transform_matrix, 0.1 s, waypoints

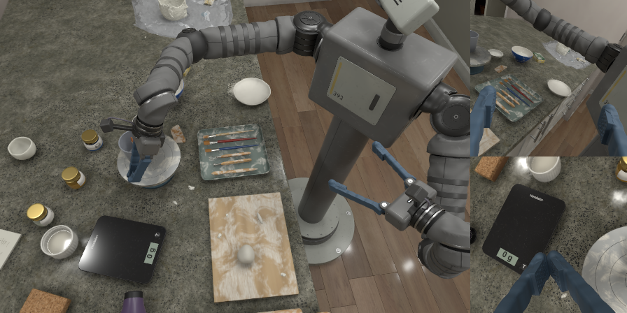R 714 -279 201, 49 -4 -87, -36 -92 -15, 0. L 364 143 325, -18 -95 -24, -97 13 20, 124. Camera 833 218 974, -38 -38 -84, -70 71 0
right matrix: 0.796 -0.361 0.486 0.714 -0.389 -0.920 -0.045 -0.279 0.463 -0.153 -0.873 0.201; gripper: 0.000
left matrix: 0.164 -0.970 -0.179 0.364 -0.270 0.131 -0.954 0.143 0.949 0.205 -0.241 0.325; gripper: 0.124

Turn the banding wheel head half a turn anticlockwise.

right matrix: 0.755 -0.489 0.436 0.691 -0.454 -0.870 -0.191 -0.315 0.472 -0.054 -0.880 0.122
left matrix: 0.164 -0.970 -0.179 0.364 -0.269 0.130 -0.954 0.143 0.949 0.205 -0.240 0.325
